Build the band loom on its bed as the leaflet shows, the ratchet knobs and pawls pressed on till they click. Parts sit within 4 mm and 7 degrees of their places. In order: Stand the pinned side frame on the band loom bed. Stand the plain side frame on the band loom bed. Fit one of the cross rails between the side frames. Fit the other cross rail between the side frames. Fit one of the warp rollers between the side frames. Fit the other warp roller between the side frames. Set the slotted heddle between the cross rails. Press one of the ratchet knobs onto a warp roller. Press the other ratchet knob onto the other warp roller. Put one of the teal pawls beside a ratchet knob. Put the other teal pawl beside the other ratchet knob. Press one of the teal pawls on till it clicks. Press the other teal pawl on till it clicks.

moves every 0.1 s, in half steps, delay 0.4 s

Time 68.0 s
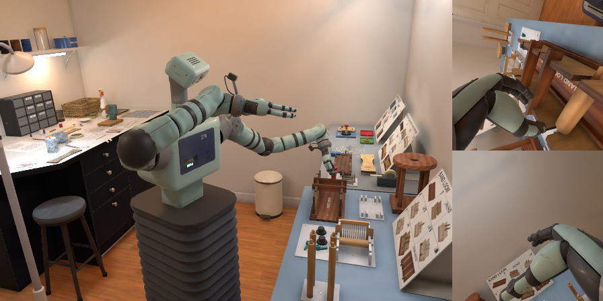C519 R537561507582522552552507415081t513490603i518589604m503590605e443567449 L618670640548587486532498595042t512488605i520434606m505434606e536643658

L488496394506500499500e512524457
L488496394504500499500e516518456
L488496394504500497500e516516454
L488496394504502497500e519514450
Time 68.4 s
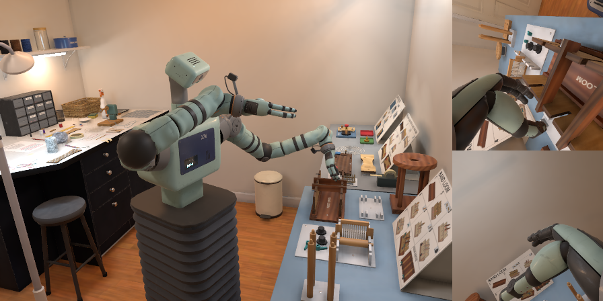C519 R537561507582522552552507415081t513490603i518589604m503590605e443567449 L616669617549587490532492594042t512488604i520434606m505433606e536648652

L488496396506502497500e522510447
L486496395506500497500e522508443
L486496395504500499500e522506437
L488496396504500499500e522504433
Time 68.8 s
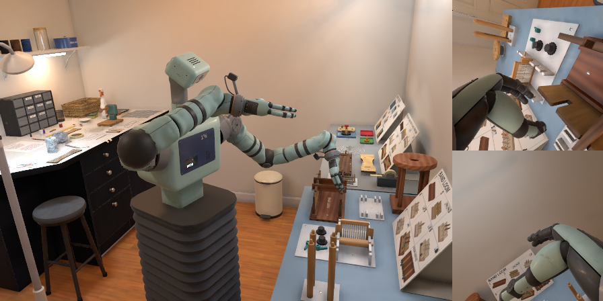C519 R537561507582522552552507415081t513490603i518589604m503590605e444567450 L614669594550586494532488594042t512488604i520434606m505433606e540652642

L488496396506500497500e521500429
L486496395506500497500e520498425
L486498397506500499500e518494423
L487510401506500499500e512494422
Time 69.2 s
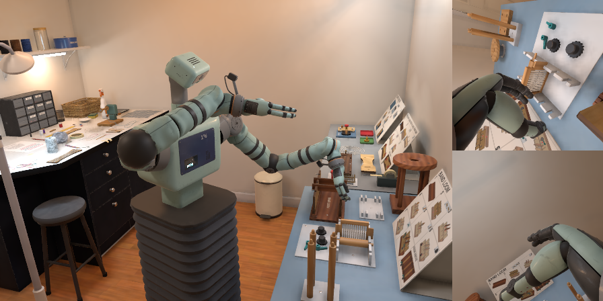C519 R537561507582522552552507415081t513490603i518589604m503590605e444567450 L612669574551586498532484593042t512488604i520434606m505433606e544653632

L488524407506500497500
L491548431506500497500
L492566457506500497500
L494560479
